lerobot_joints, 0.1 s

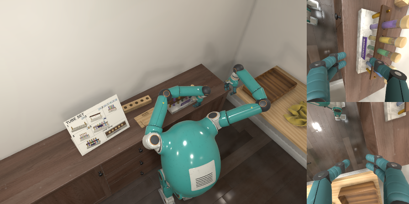R joints 93 138 -51 111 124 -99 8, 302 -495 1038, 1 0 -100, 100 0 1, 38, tips 0 -28 145, 12 27 146, -12 27 147. L joints 147 1 -79 75 -89 96 116, 380 -231 942, 41 9 -91, 89 19 42, 56, tips 0 37 146, 12 -36 147, -12 -36 147. Torso joints 358. Base. Camera -608 517 2382, 59 -24 -77, -36 -93 2
{"right_j1.pos": 93.3, "right_j2.pos": 137.9, "right_j3.pos": -51.0, "right_j4.pos": 111.2, "right_j5.pos": 123.5, "right_j6.pos": -99.5, "right_j7.pos": 7.5, "right_grip.pos": 30, "right_thumb_x.pos": 0.0, "right_thumb_y.pos": -27.8, "right_thumb_z.pos": 145.4, "right_index_x.pos": 11.5, "right_index_y.pos": 26.7, "right_index_z.pos": 146.4, "right_middle_x.pos": -11.5, "right_middle_y.pos": 27.2, "right_middle_z.pos": 146.8, "left_j1.pos": 146.5, "left_j2.pos": 0.7, "left_j3.pos": -78.7, "left_j4.pos": 74.8, "left_j5.pos": -89.5, "left_j6.pos": 95.5, "left_j7.pos": 116.5, "left_grip.pos": 44, "left_thumb_x.pos": 0.0, "left_thumb_y.pos": 36.9, "left_thumb_z.pos": 145.6, "left_index_x.pos": 11.5, "left_index_y.pos": -35.7, "left_index_z.pos": 146.5, "left_middle_x.pos": -11.5, "left_middle_y.pos": -35.8, "left_middle_z.pos": 146.5, "t1.pos": 358.3, "forward.pos": 0.0, "left.pos": 0.0, "turn_left.pos": 0.0}

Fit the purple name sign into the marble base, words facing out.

{"done": true}
